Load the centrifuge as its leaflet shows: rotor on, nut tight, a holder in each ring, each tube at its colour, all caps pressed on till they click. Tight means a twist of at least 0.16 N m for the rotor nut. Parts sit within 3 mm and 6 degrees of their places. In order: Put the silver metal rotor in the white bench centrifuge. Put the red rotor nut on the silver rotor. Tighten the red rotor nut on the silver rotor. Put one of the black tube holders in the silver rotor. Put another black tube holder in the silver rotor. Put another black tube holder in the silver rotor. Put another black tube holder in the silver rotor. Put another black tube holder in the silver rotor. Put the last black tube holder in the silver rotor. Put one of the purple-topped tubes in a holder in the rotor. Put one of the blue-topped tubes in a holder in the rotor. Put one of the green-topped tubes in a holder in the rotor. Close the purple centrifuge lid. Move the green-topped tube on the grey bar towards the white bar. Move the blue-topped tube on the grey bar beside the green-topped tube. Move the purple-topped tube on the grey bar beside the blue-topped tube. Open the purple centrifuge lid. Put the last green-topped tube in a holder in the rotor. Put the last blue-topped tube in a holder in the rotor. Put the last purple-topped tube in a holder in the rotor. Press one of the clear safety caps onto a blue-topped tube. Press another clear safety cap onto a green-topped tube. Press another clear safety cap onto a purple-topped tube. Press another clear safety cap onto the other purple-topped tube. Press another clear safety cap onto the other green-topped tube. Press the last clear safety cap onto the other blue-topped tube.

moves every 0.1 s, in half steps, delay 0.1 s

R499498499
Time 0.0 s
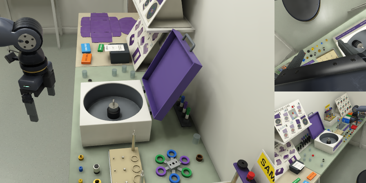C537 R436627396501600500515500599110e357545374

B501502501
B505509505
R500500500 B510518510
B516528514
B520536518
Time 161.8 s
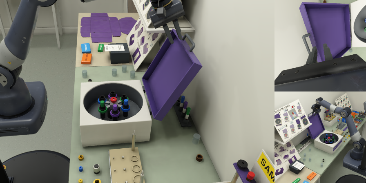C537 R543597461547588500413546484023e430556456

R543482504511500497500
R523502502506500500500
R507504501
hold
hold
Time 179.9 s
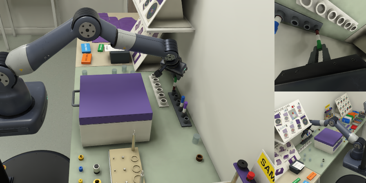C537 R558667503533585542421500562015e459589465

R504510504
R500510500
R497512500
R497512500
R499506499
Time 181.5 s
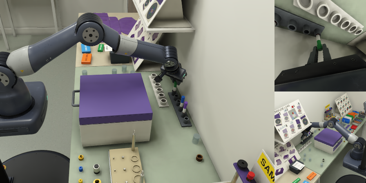C537 R559676504533585542421500562022e462594466

hold
R499496499
hold
hold
hold
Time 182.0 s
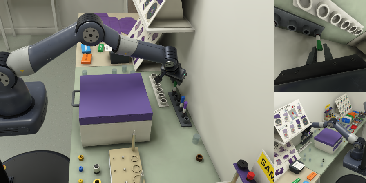C537 R559676504533585542421500562023e462594466

hold
hold
hold
hold
R495488493500502500500
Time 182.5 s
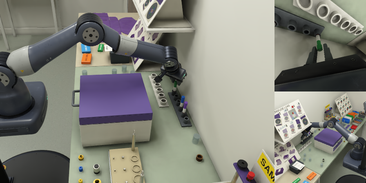C537 R559676504533585542421500562023e462594466

R489474485499504501500
R480452471497510503500
R477440457494516503505
R483444441493520505500
R493460431493522507500
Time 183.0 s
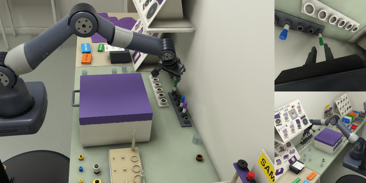C537 R555665497535587536427501569028e457585464

R505480418492526509500
R514498410493526507500
R519512417496522507500
R519518431495518506500
R515520460497510503500
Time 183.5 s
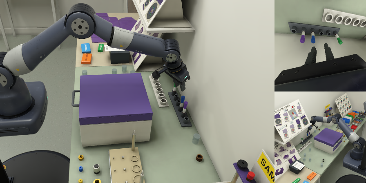C537 R558664475535591524444500583028e456583457

R508518485499504501500
R503510497
hold
hold
R501502501
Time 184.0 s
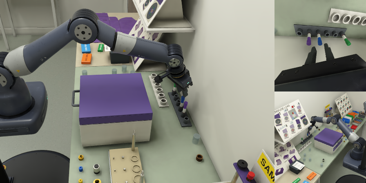C537 R560667471534592521447500585028e459587456

R503508503
R507518504
R510526507501500499500
R510530507
R509524505
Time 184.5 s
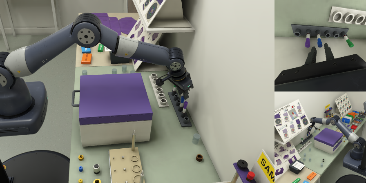C537 R562672473534591522447500585028e461590456

R506516505
R503508503
R500504500
hold
hold
